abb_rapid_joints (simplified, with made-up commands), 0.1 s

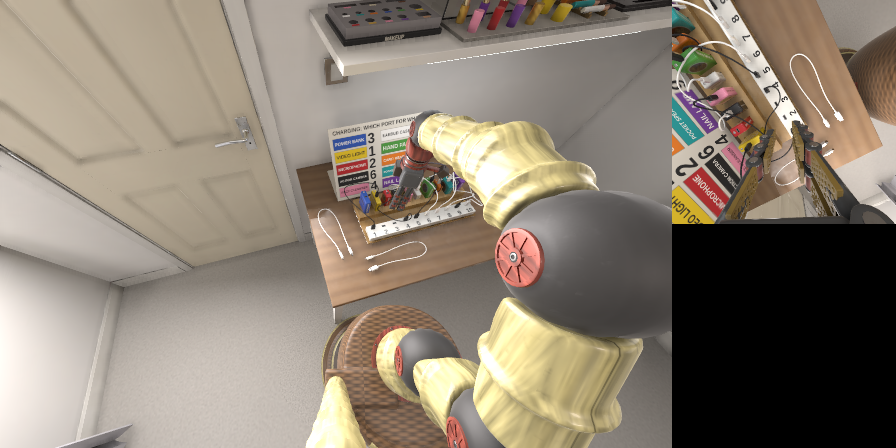R joints 2 -20 51 88 1 60 -81, 493 -13 209, 1 2 -100, -98 22 -1, 27. Torso joints 120. Base. Camera 42 191 816, 51 0 -86, 1 -100 0
MoveAbsJ [2.4,-20.1,51.4,87.7,1.4,60.1,-80.7], v10, fine, tool0;
g_MoveTo 26.7;
Set_torso [120.5];
Set_base [0.0,0.0,0.0];

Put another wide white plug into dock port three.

MoveAbsJ [-1.2,-25.2,53.1,94.0,0.6,58.0,-64.2], v300, fine, tool0;
